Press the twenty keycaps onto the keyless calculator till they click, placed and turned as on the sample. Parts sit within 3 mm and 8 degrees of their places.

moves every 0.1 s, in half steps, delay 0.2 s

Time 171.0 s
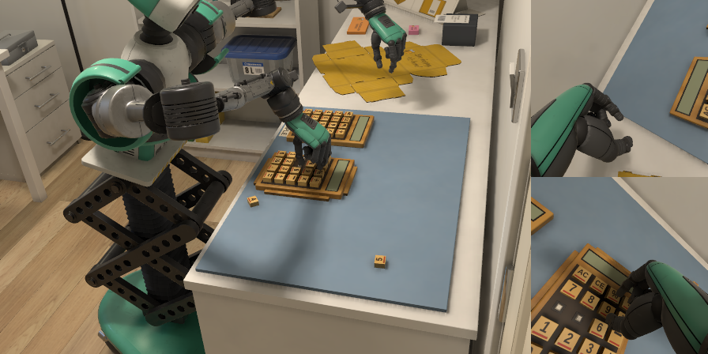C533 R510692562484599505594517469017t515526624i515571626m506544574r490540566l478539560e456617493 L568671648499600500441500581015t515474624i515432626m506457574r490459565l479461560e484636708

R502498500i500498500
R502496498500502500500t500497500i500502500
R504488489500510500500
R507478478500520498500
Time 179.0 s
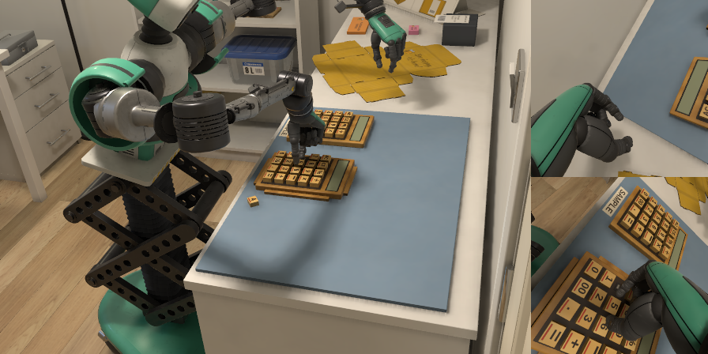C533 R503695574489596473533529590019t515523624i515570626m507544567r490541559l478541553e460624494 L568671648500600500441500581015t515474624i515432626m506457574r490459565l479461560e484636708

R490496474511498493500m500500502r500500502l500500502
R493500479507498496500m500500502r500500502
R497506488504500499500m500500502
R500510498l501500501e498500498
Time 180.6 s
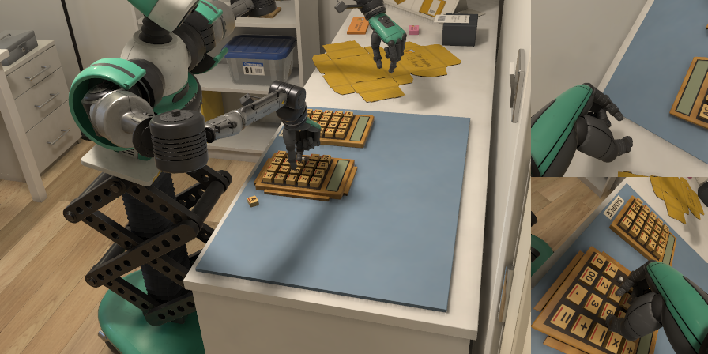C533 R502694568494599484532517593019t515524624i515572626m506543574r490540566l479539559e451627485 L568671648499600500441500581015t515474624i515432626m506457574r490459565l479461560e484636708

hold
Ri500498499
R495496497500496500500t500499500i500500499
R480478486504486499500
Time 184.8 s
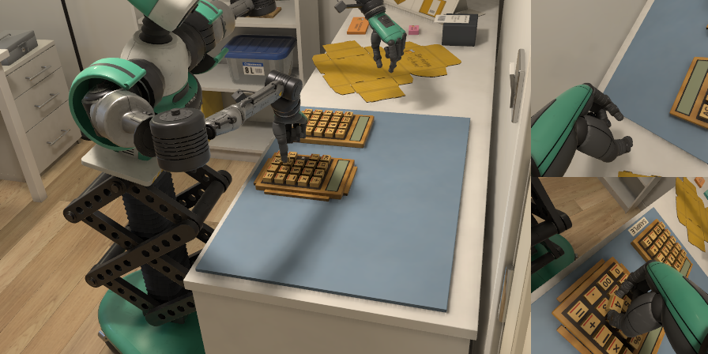C533 R497690572496598479511522597009t515531624i516566625m507544563r490542557l478541551e454626488 L568671648500600500441500581015t515474624i515432626m506457574r490459565l479461560e484636708

R525528529494520499500
R511520512
hold
R502502500500500500500
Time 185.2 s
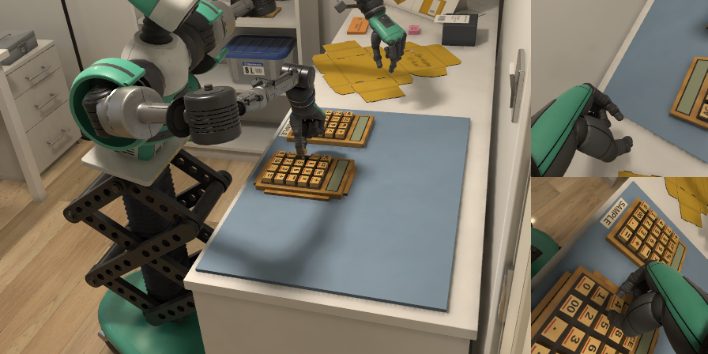C533 R506695582490595471529530591009t515531624i515566625m507545563r490543556l478542551e465624501 L568671648500600500441500581015t515474624i515432626m506457574r490459565l479461560e484636708

R500500500
hold
hold
R499502496502498500500
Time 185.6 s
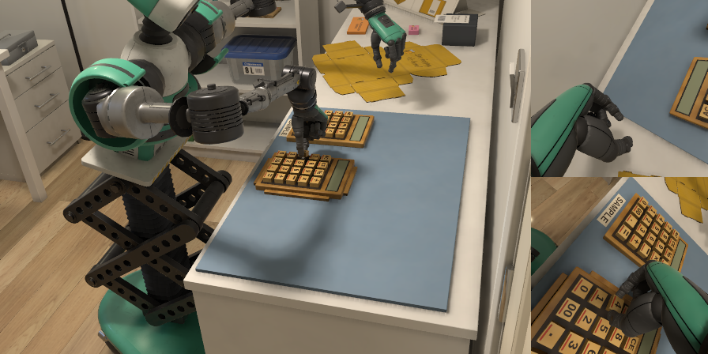C533 R506696583490595471531530590009t515531624i515566625m507545563r489543556l478542551e466625502 L568671648500600500441500581015t515474624i515432626m506457574r490459565l479461560e484636708

R499504494506496499500t501509497i502490497
R499504496t500503499i500496499
R500504498t500499500i500501500
Rt500499500i500502500
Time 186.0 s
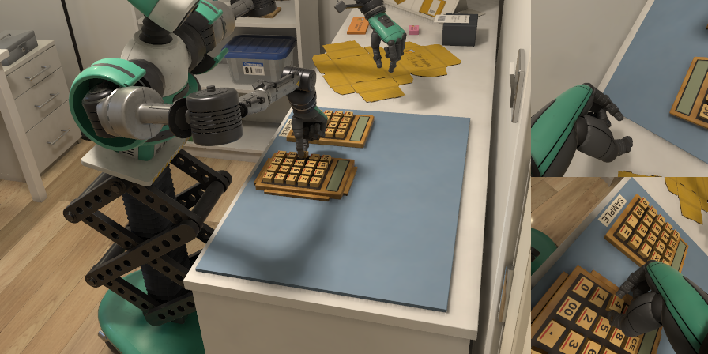C533 R506697582491596473529529591009t515531624i515565625m507545563r489543556l478542551e465626501 L568671648500600500441500581015t515474624i515432626m506457574r490459565l479461560e484636708

Rt500499500i500502500
Rt500498500i500502500
Rt500497500i500502500
R500492500t500497500
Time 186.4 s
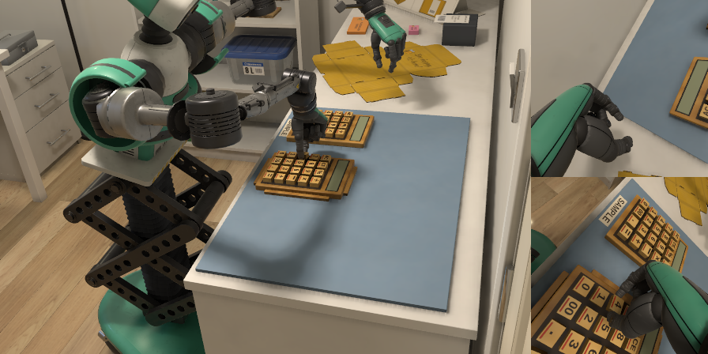C533 R506697582491596474529528592012t515529624i515568625m507545563r489543556l478542551e465626500 L568671648500600500441500581015t515474624i515432626m506457574r490459565l479461560e484636708

R500486500502500500500t500497500m500499504r500500503l501498502
R497482497505502497500m500500506r500499504l500499503
R496482491507502496500m500500506r501498507l501498505e483492481
R494484481509502496500m500500503l500499503e475494471
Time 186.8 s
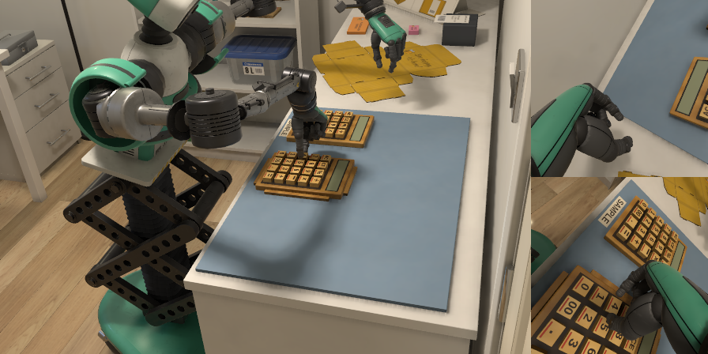C533 R506696582491596474529527592016t515526624i515570625m507544564r489543556l478542551e465626500 L568671648500600500441500581015t515474624i515432626m506457574r490459565l479461560e484636708

R492488473511502495500m500500502r500501504
R490496474510502498500m500500502r500500502l500500502
R493500479506500499500r500500502
R495506489m500500502
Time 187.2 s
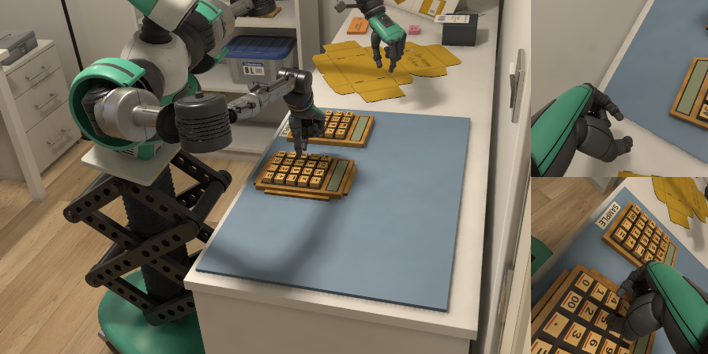C533 R505693579494598480531520593017t515525624i515570625m507544570r490541563l478540556e460625494 L568671648500600500441500581015t515474624i515432626m506457574r490459565l479461560e484636708

R498510498502500500500m500500502r500499501l500500502
R500516500m500500502r500499501
R500518500m500500502l501500501
R500522498l501500501
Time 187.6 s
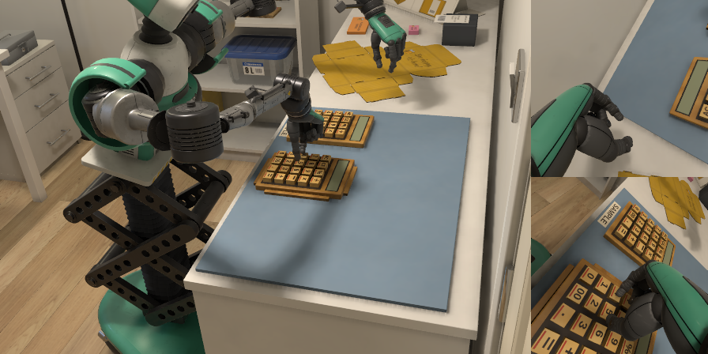C533 R504694576495599484532517593017t515525624i515570625m507544572r490541565l478540558e457627491 L568671648500600500441500581015t515474624i515432626m506457574r490459565l479461560e484636708

R499526496t500499501
R499526494i499504501l500499501
R499522494i499505502
R498508492i499506503
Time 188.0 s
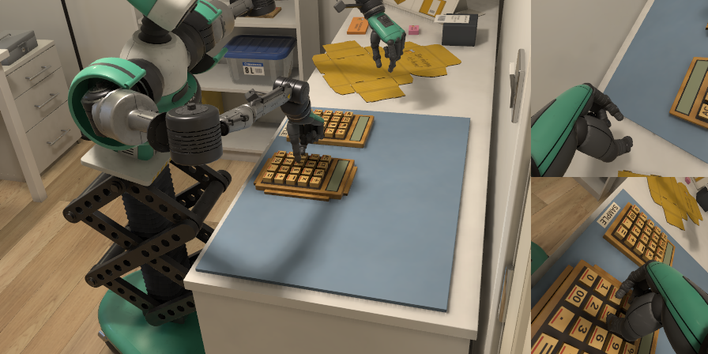C533 R504695577496599485532515594015t515524624i515566624m507544574r490540566l479540559e457628491 L568671648500600500441500580015t515474624i515432626m506457574r490459565l479461560e484636708

R498490492i499507503
R499478496i499507502e501480506
R501472504i500505501
R499478506i500499499
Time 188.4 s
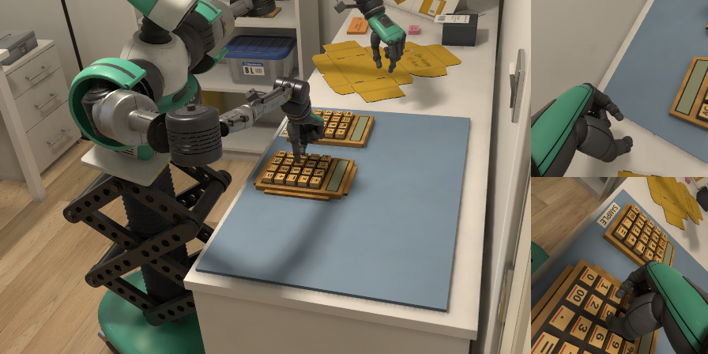C533 R504695577495599485532516593018t515524625i515569626m507544574r490540566l478539560e457628490 L568671648499600500441500581015t515474624i515432626m506457574r490459565l479461560e484636708

Ri500497499
Ri500497499
hold
R500496498t500498500i500501500
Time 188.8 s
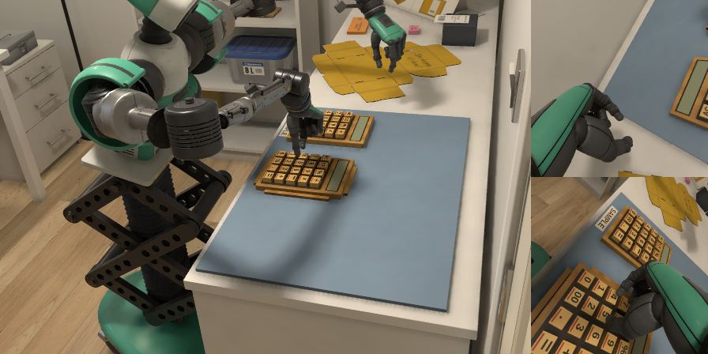C533 R504691577495599484532517593019t515524625i515571626m507544574r490540566l478539560e457625491 L568671648500600500441500581015t515474624i515432626m506457574r490459565l479461560e484636708

R497482488500508500500t500493500i500507500
R494466475502516500500t500487500i500512500
R491458453503524497500t500484500i500516500
R487460431505528497500t500485500i500514500
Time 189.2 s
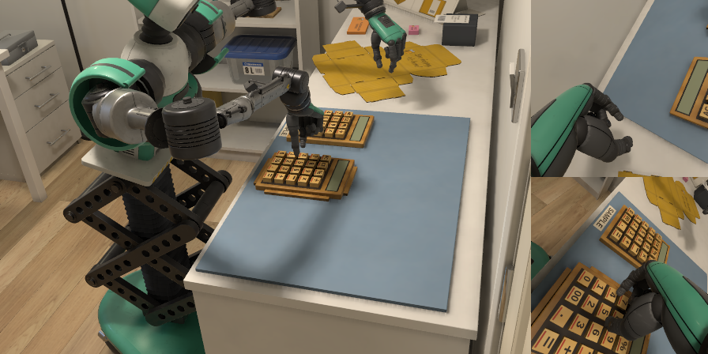C533 R504688576494599484535517592024t515520625i515574626m507544574r490540566l478539560e456625490 L568671648499600500441500581015t515474624i515432626m506457574r490459565l479461560e484636708

R484462411505534497500e411492442
R481466396505540497500e395498442
R478466386505544497500e383508446
R477468378505546497500e374516453
